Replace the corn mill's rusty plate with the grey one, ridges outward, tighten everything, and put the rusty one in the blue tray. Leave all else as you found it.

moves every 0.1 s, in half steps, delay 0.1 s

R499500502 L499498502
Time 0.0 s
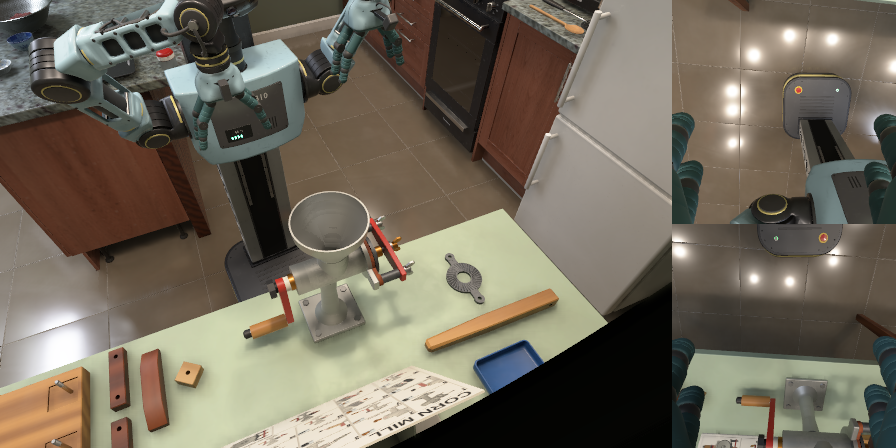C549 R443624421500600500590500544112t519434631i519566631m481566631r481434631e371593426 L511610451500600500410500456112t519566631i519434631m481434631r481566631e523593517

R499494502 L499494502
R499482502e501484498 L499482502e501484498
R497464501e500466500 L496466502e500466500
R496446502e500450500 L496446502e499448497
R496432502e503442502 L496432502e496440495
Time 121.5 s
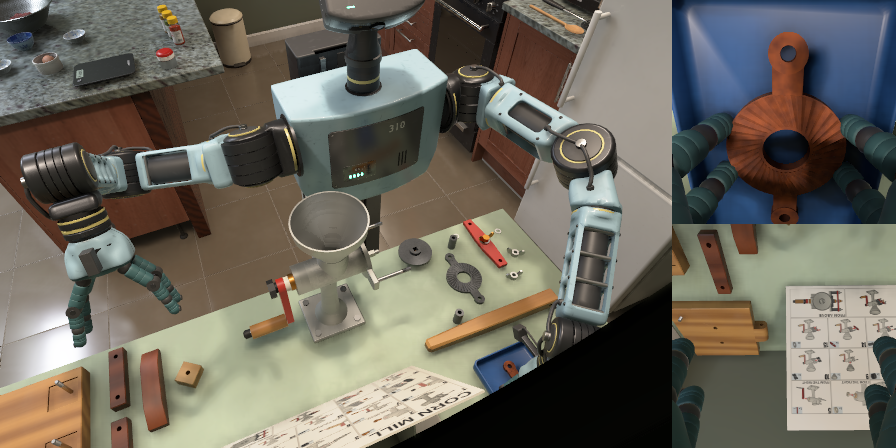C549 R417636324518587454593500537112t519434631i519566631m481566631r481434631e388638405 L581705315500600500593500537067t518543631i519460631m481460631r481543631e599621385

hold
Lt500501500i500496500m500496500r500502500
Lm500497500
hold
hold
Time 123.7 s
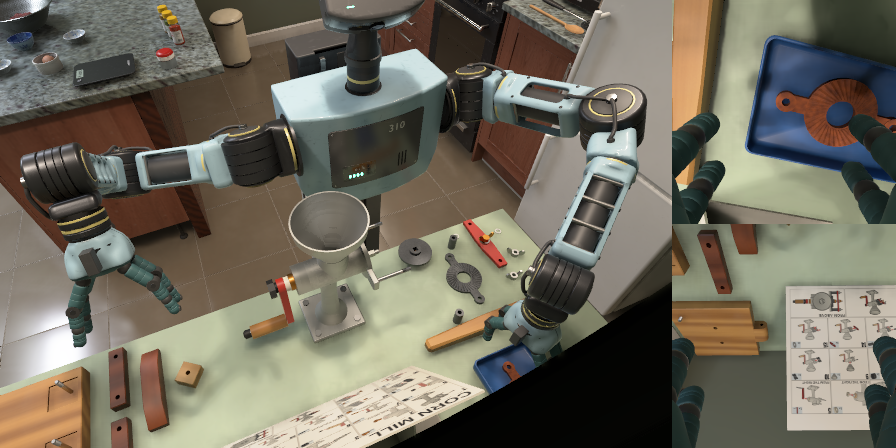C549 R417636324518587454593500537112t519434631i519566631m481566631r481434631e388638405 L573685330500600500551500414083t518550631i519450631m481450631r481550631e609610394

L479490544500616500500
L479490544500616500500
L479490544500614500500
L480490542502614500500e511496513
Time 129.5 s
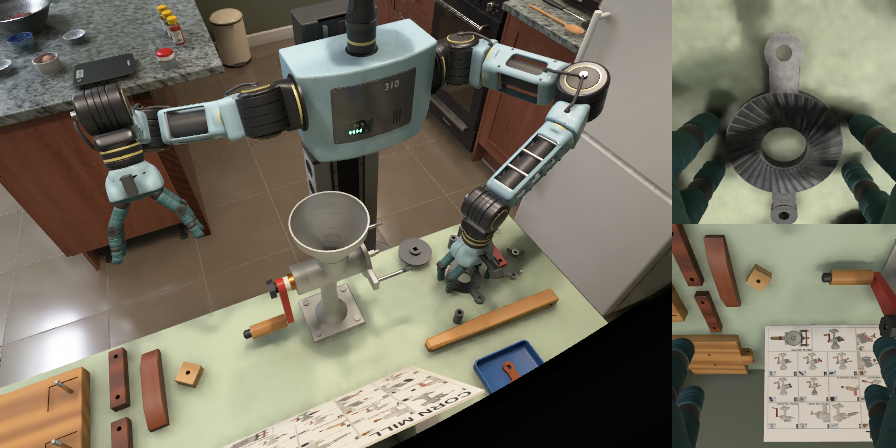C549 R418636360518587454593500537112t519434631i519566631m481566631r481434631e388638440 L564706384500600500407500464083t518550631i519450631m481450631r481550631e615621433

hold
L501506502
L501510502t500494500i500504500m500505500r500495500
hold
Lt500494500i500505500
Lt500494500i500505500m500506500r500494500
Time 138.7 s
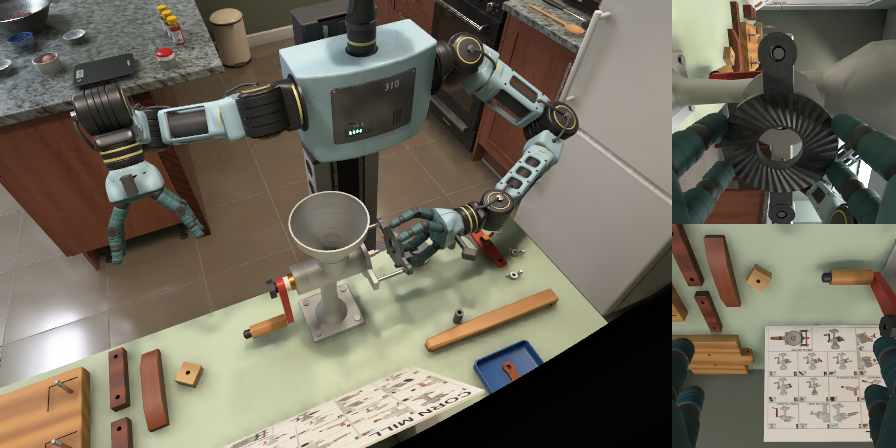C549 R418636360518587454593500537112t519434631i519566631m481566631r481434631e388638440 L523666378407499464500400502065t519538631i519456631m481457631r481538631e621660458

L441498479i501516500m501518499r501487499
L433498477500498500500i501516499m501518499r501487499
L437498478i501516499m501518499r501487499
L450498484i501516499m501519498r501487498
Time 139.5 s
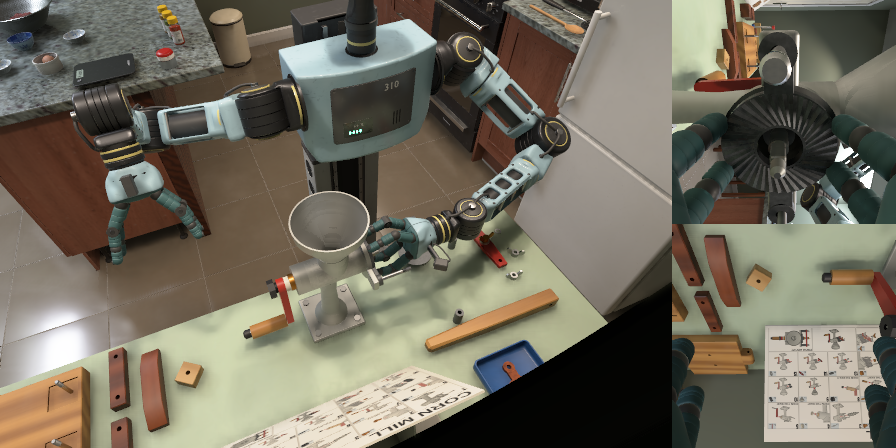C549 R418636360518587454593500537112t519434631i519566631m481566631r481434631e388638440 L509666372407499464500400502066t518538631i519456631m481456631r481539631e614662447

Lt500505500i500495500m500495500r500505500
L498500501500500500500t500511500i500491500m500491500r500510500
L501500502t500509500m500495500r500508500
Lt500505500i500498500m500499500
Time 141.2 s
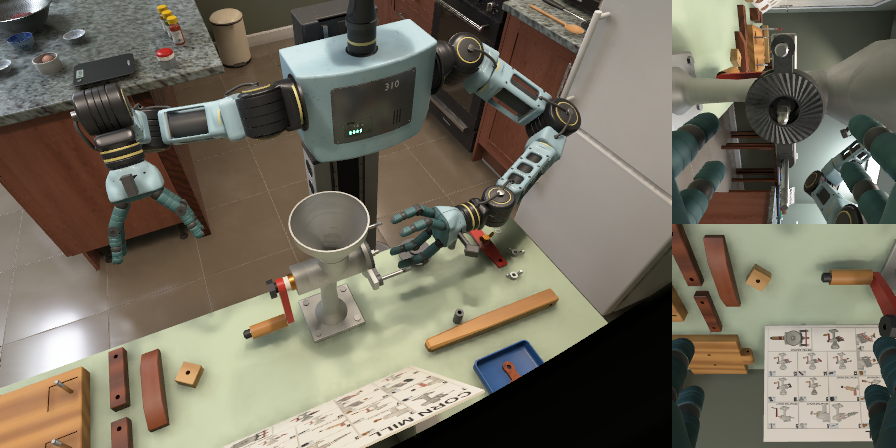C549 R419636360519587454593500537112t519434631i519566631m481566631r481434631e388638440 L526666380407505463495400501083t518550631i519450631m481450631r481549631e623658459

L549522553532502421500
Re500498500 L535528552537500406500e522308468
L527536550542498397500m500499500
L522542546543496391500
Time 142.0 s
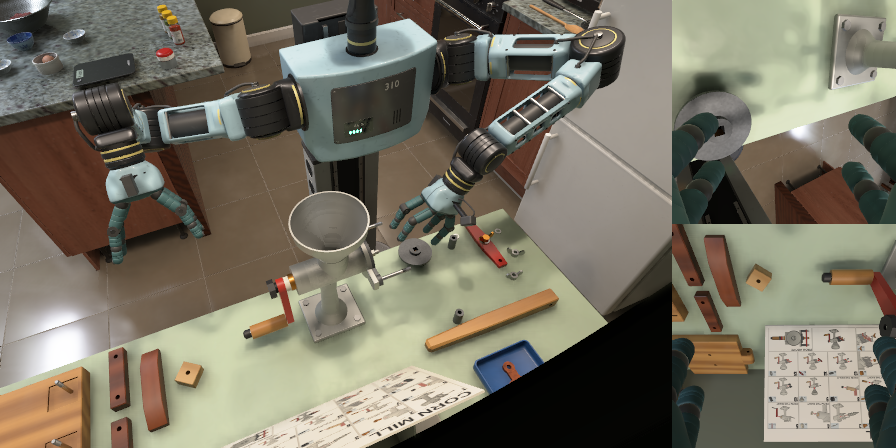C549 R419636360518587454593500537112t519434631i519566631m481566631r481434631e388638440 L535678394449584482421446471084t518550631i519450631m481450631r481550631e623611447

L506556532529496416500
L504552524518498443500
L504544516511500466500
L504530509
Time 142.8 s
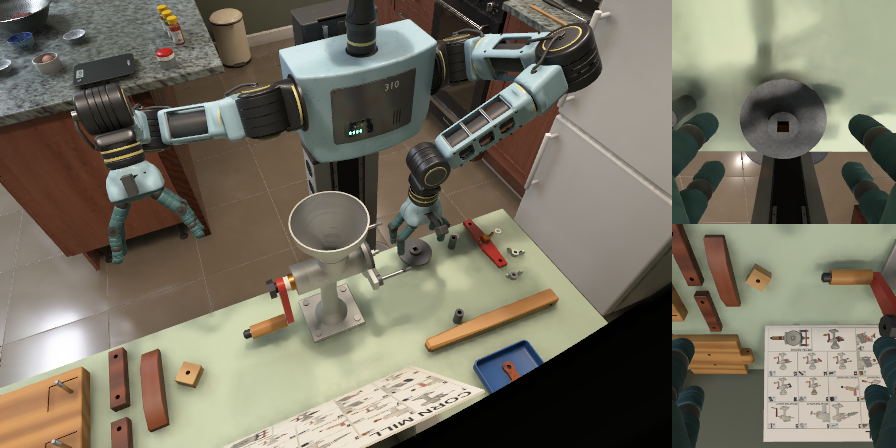C549 R419636360518587454593500537112t519434631i519566631m481566631r481434631e388638440 L538691401500600500407500464084t518550631i519450631m481450631r481550631e600600427

hold
L501510502
L501522502500502500500
L503538503500504500500
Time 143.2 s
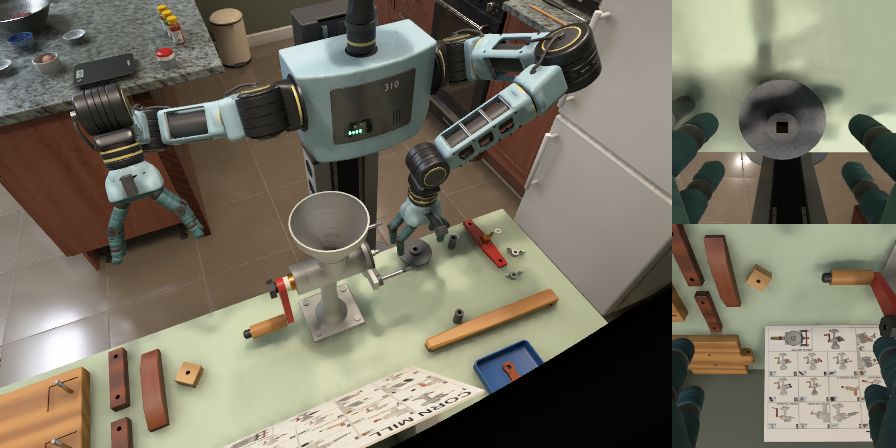C549 R418636360518587454593500537112t519434631i519566631m481566631r481434631e388638440 L538692401500600500407500464084t518550631i519450631m481450631r481550631e600600427

L503548505
L503552505
L501548504
L501536502
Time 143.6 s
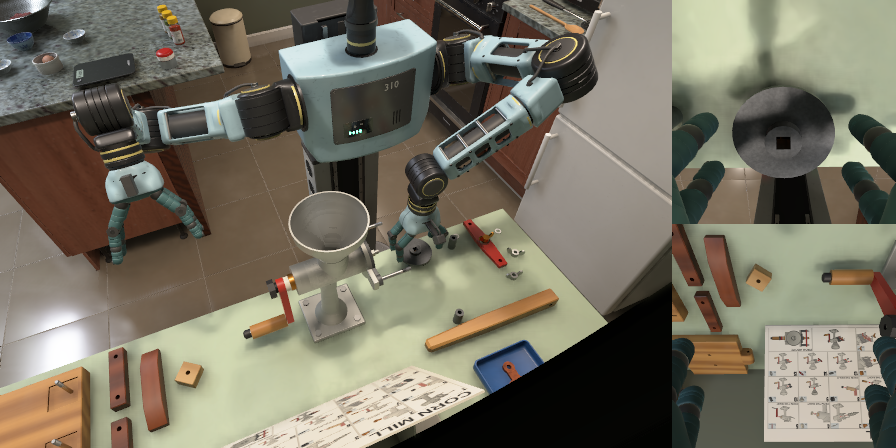C549 R418636360518587454593500537112t519434631i519566631m481566631r481434631e388638440 L538698401500600500406500465084t518550631i519450631m481450631r481550631e598603425

L501524502
hold
hold
hold
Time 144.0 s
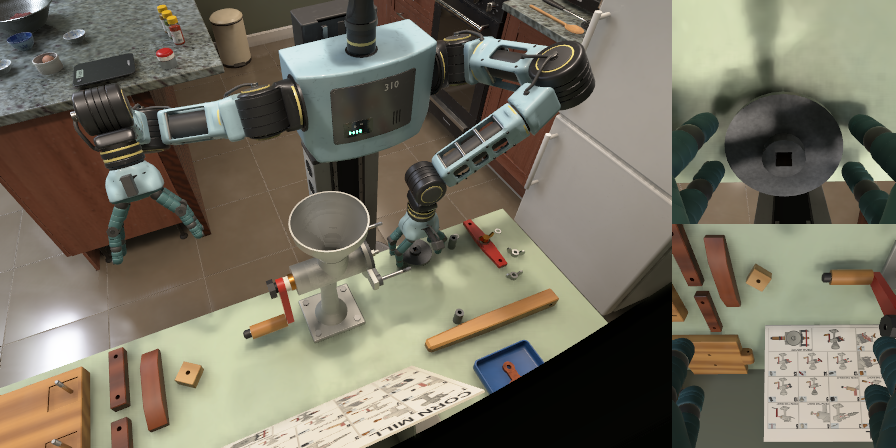C549 R418636360518587454593500537112t519434631i519566631m481566631r481434631e388638440 L538703401500600500406500465084t518550631i519450631m481450631r481550631e598606423

Lt500495500i500504500m500505500r500495500
hold
Lt500495500i500504500m500505500r500495500
Lt500495500i500504500m500505500r500495500
Lt500495500i500504500m500505500r500495500
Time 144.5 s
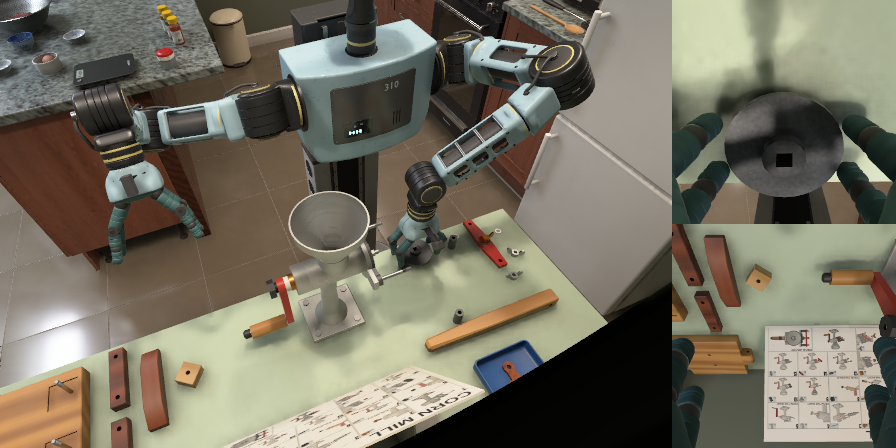C549 R418636360518587454593500537112t519434631i519566631m481566631r481434631e388638440 L538703401500600500406500465077t518545631i519452631m481453631r481546631e598606423

Lt500495500i500504500m500505500r500495500
Lt500501500i500505500m500501500r500499500
Lt500501500r500501500
Lt500496500i500504500m500506500r500495500
L500500502t500489499i500512499m500514499r500485499
Lt500483498i500520498m500523498r500476497
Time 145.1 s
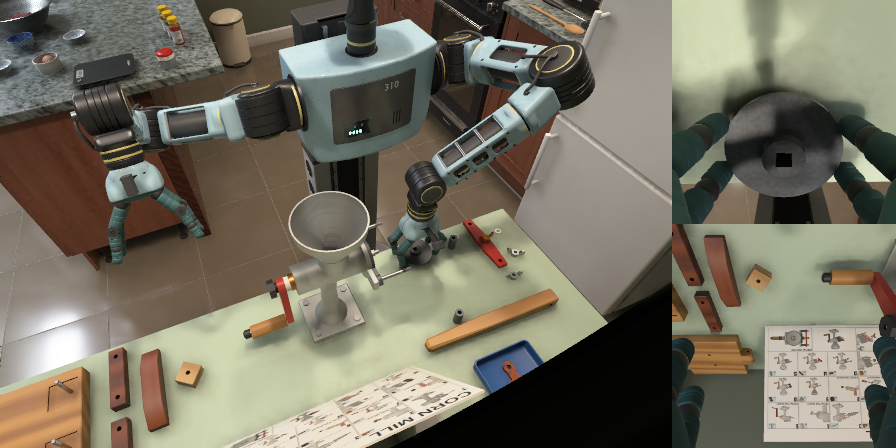C549 R418636360518587454593500537112t519434631i519566631m481566631r481434631e388638440 L538703401500600500406500465070t518543631i519457631m481456631r481543631e598606423

Lt500484498i500522497m500524497r500476496
Li500523497r500477497
Lm500525497
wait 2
L501490502
L501478502
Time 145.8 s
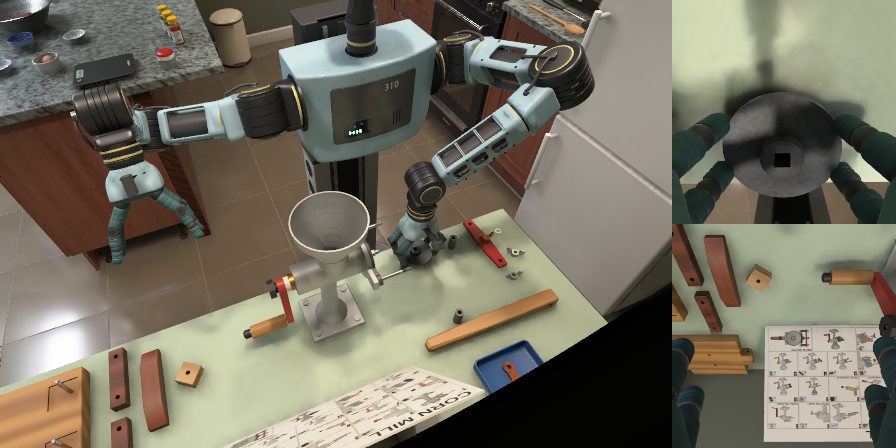C549 R418636360518587454593500537112t519434631i519566631m481566631r481434631e388638440 L538703401500600500406500465065t519540630i519458631m481457631r481540631e597606423

L501452502
L500428500497500503500
L499410496492500517500
L499406487485500535500
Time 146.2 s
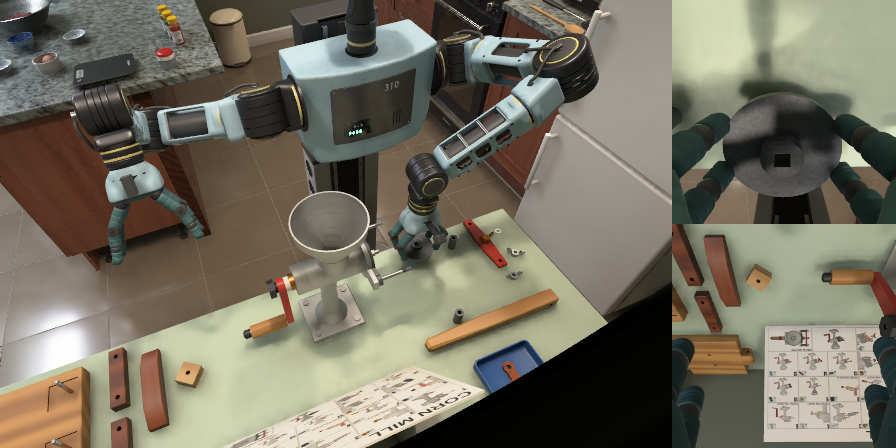C549 R418636360518587454593500537112t519434631i519566631m481566631r481434631e388638440 L538696400499600499406499465065t519540630i519458631m481458631r481540631e599603425

L500412475477498560500e608508588
L500422467469498583500e628546610
L497430460465498599500e629582620
L496434458461498608500e614614623
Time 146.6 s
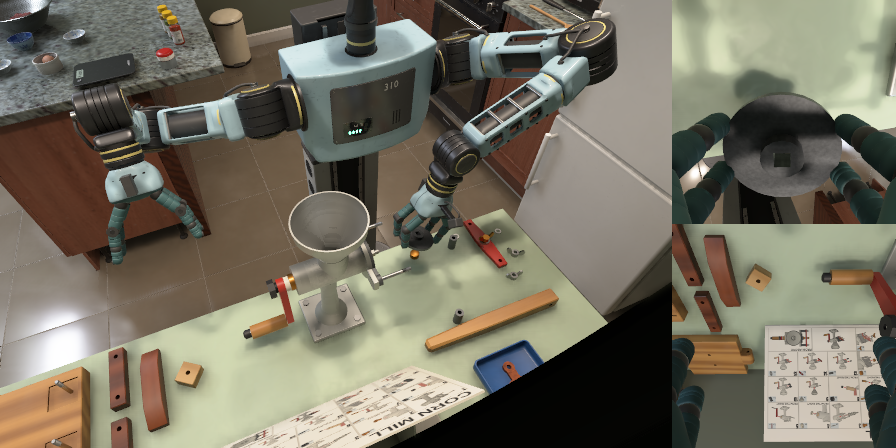C549 R418636360519587454593500537112t519434631i519566631m481566631r481434631e388638440 L536683396468594488412466467065t519539630i519458631m481457631r481540631e613602437

L493438453459496609500
L492444451459496609500
L488454448459494607500
L484466447461494602500
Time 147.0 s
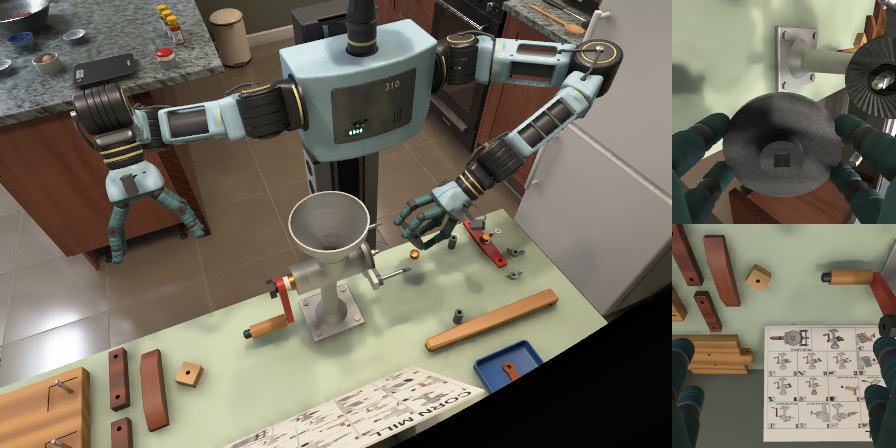C549 R419636360519587454593500537112t519434631i519566631m481566631r481434631e388638440 L533673390427563474441423477065t519539630i519458631m481457631r481540631e629621454

L478478447464492590500
L465486450469494575500
L451492457478494554500
L439496464
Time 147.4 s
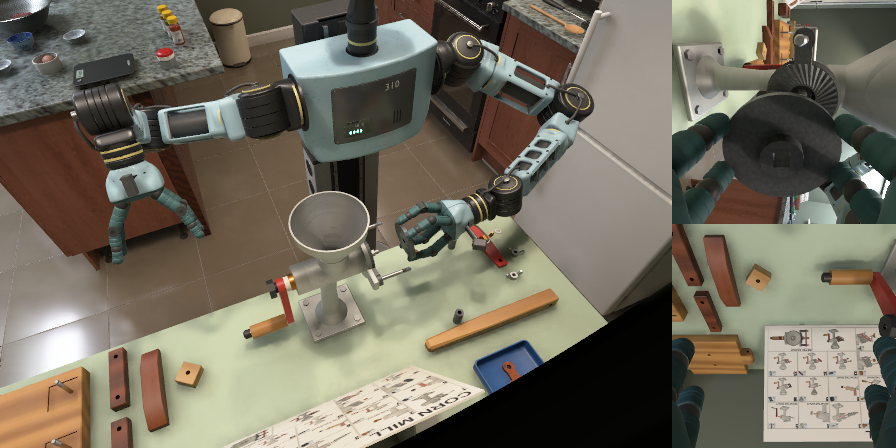C549 R419636360518587454593500537112t519434631i519566631m481566631r481434631e388638440 L529668382408516465485401494065t519539630i519458631m481457631r481540631e627650460

L439498473e460544461
L447498481498498508500e471520460
L464498489
hold
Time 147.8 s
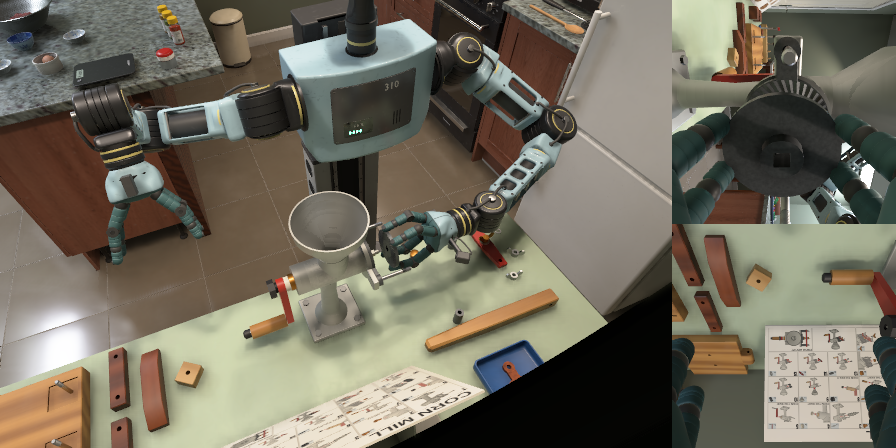C549 R418636360518587454593500537112t519434631i519566631m481566631r481434631e388638440 L519667376407501463499400499065t519539630i519458631m481457631r481540631e620660456

hold
hold
hold
L500498502
L498498501498500500500
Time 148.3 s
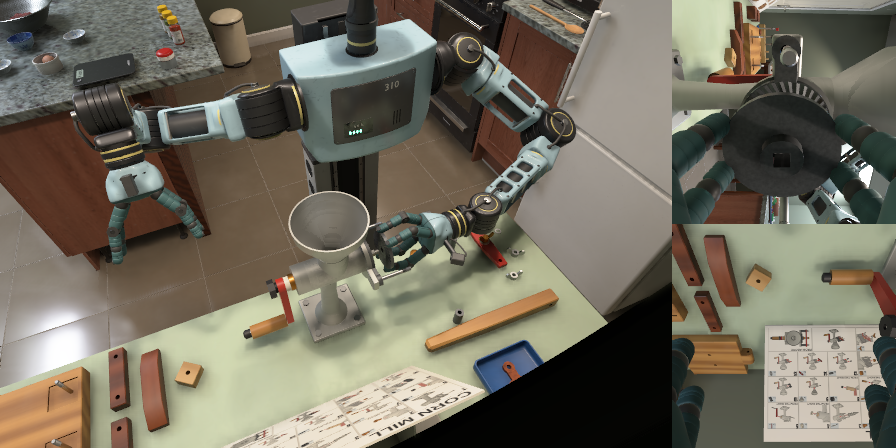C549 R418636360518587454593500537112t519434631i519566631m481566631r481434631e388638440 L518667375407501463500400499065t519539630i519458631m481457631r481540631e619661454

L494498501496502499500
L492498500
L490498500i501523497m501524497r501478497
L488498499
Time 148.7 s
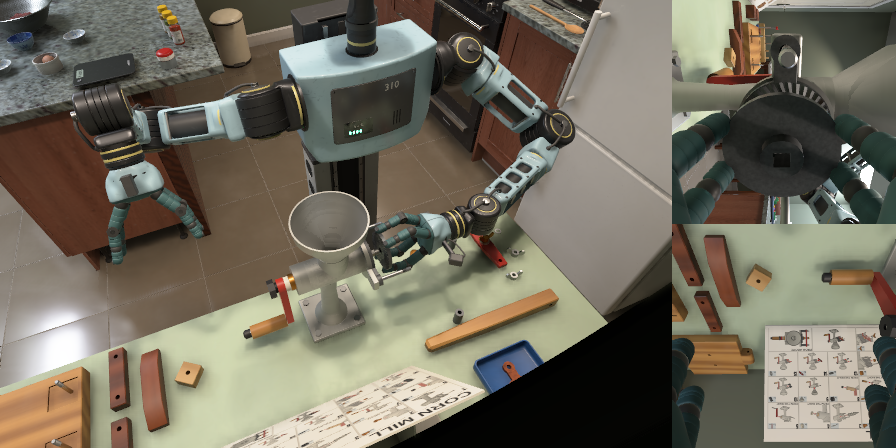C549 R418636360518587454593500537112t519434631i519566631m481566631r481434631e388638440 L517667375407500464499400500065t519539630i519458631m481457631r481540631e618661453

L488498499
L488498497
L488498497
L488498497
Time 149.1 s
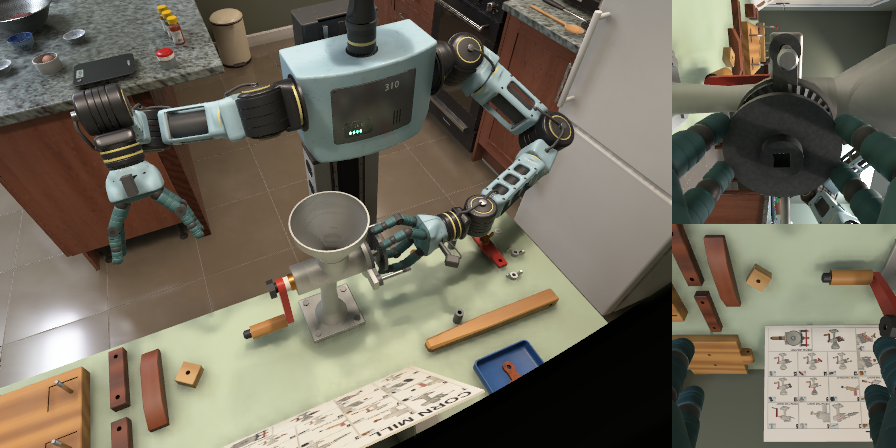C549 R418636360518587454593500537112t519434631i519566631m481566631r481434631e388638440 L515667374407500464499400500065t519539630i519458631m481457631r481540631e617661451

L488498497
L488498499
L488498499
L486498499
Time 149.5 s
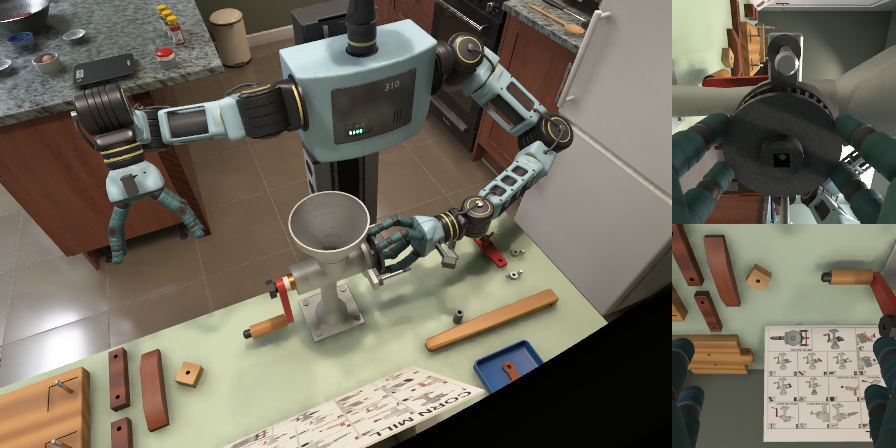C549 R419636360518587454593500537112t519434631i519566631m481566631r481434631e388638440 L513667373407500464500400500065t519539630i519458631m481457631r481540631e616662450

L488498499
L488498499
L490498500
hold
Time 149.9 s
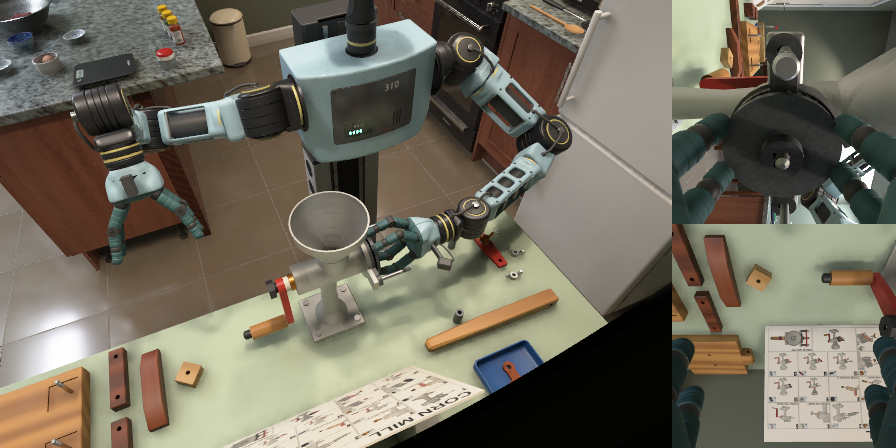C549 R418636360518587454593500537112t519434631i519566631m481566631r481434631e388638440 L511667373407500464499400500065t519539630i519458631m481457631r481540631e615662448

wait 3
L499500504t499487500i501522498m501523498r501479498
Lt499495502i501512501m501514501r501489501
Lt500506503i501496503m501497503r501502503
Lt500521501i500485502m500486502r500518502
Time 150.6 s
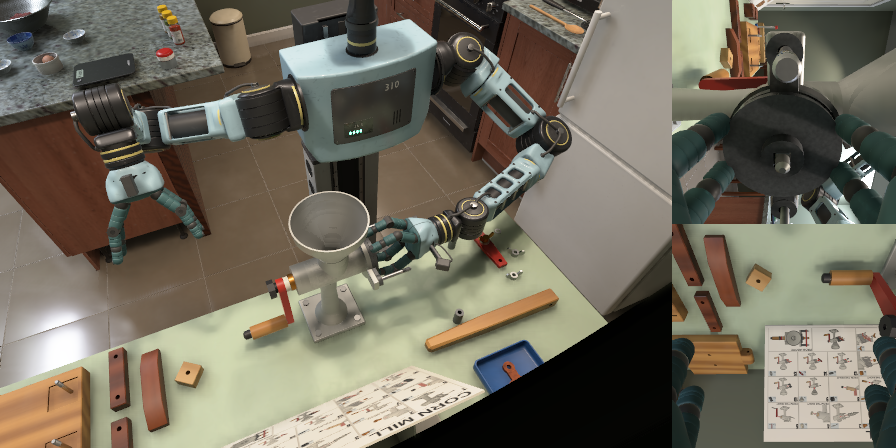C549 R419636360518587454593500537112t519434631i519566631m481566631r481434631e388638440 L510667372407500464499400500066t519540631i519458631m481457631r481541631e615662448

Lt500524499i500480500m500481500r500523499
Lr500518498
Lt500508498i500488497m500487497r500512497
Li500493498m500493498
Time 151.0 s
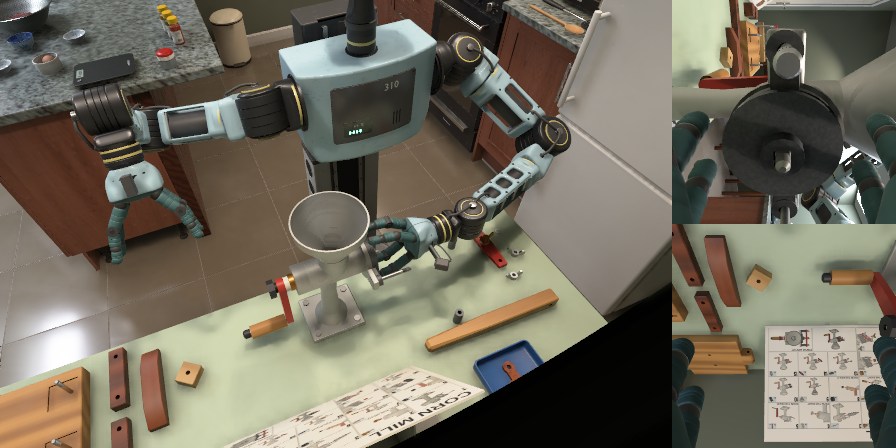C549 R418636360519587454593500537112t519434631i519566631m481566631r481434631e388638440 L510667373407500464499400500107t519564632i519441633m481441633r481560633e614662447

hold
L505498503
L517498508m500499500
L535498515
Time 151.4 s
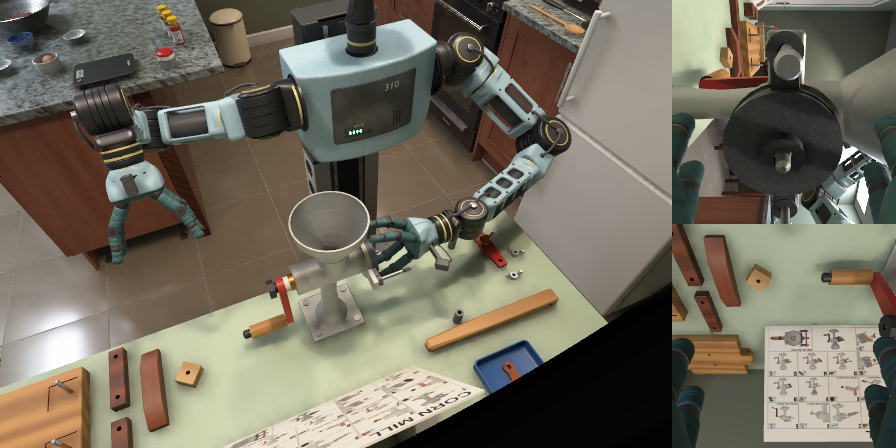C549 R418636360518587454593500537112t519434631i519566631m481566631r481434631e388638440 L510667373407500464499400500112t519566631i519434631m481435631r481566631e614662448

L558498524
L575500531
L586500537500500500500
L585502541504500493500
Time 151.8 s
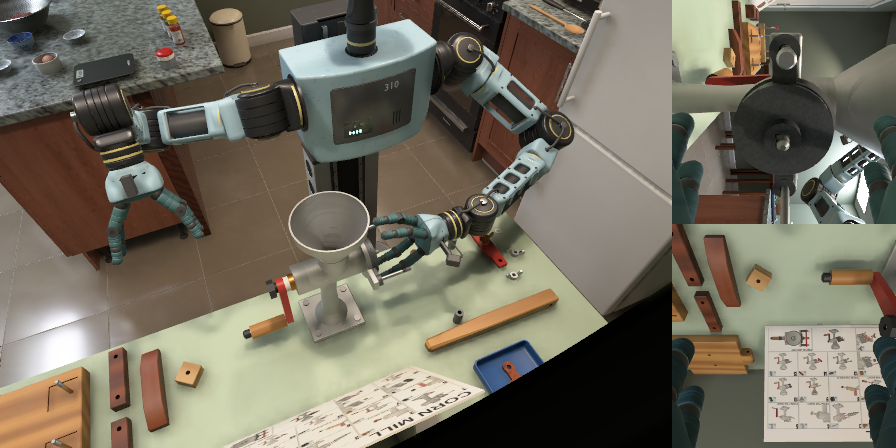C549 R418636360519587454593500537112t519434631i519566631m481566631r481434631e388638440 L517667375407501464499400500112t519566631i519434631m481434631r481566631e618661453

L577502546510500476500
L566508551517502455500t500490500i500510500m500510500r500490500
L552516558527502432500t500488500i500512500m500512500r500487500
L539526561533502415500t500489500i500511500m500511500r500488500e538324487
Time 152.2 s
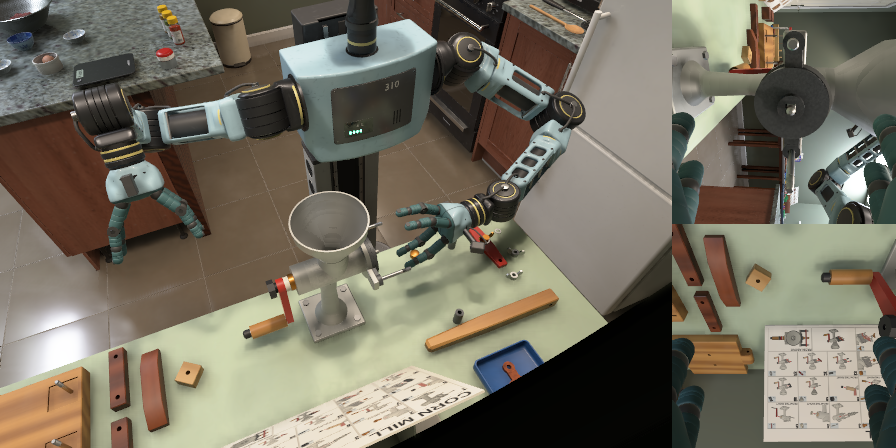C549 R419636360519587454593500537112t519434631i519566631m481566631r481434631e388638440 L528667381407508463493400498112t519566631i519434631m481434631r481566631e626653462

Re500498502 L526540562538500402500t500489500i500511500m500510500r500489500e514322460
L519552558540498395500t500489499i500511500m500511500r500488498
L515564555541496391500t500489494i500511497m500511497r500488494
L512572552540496388500t500487486i500511490m500510491r500487487
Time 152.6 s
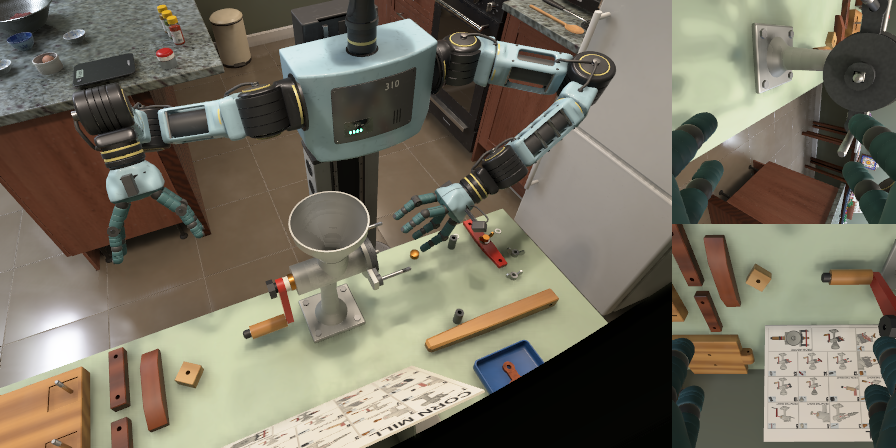C549 R419636360518587454593500537112t519434631i519566631m481566631r481434631e388638440 L533673391419551471453414482085t519550631i519449632m481449632r481550631e631628458

L510574552540496388500t500484483i500515484m500514484r500484483
L507576549536498394500t500487486i500514484m500515484r500487486e370406359
L506574545531498407500t500491490i500511487m500512486r500490489
L504572536524498428500t500497497i500508491m500509491r500497496
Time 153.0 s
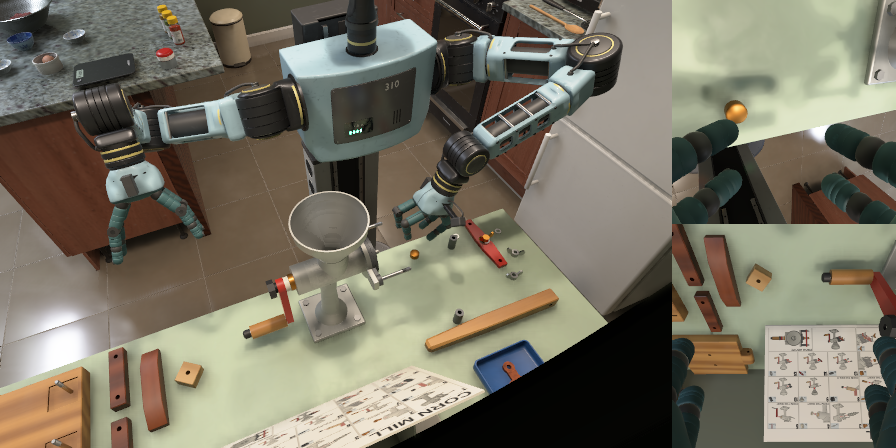C549 R419636360518587454593500537112t519434631i519566631m481566631r481434631e388637440 L535685399460591487416458467050t519531616i519465621m481464621r481532618e618610439

L502560525514500452500t500498498i500503496m500503496r500498497
L502546517507500473500i500503498m500502498r500498498
Lt500498499m500502500r500497499
L502514507t500499499i500501499m500501499r500499499
